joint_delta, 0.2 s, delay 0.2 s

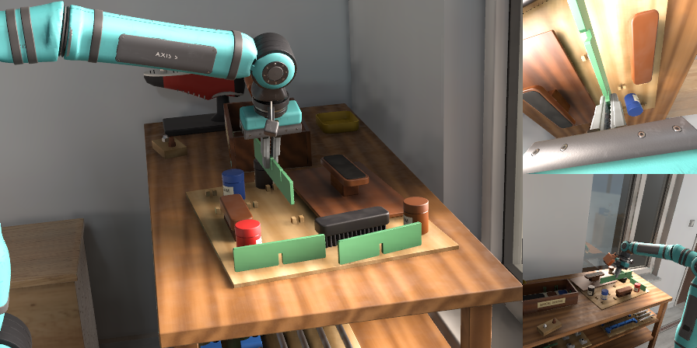R joints 24 -2 106 18 76 -94, 614 -172 930, 13 28 -95, -91 42 0, 5. Base. Camera -364 -1482 1472, 56 76 -33, 79 -61 -7

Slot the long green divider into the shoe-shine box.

R387531450499485610495 B500500500
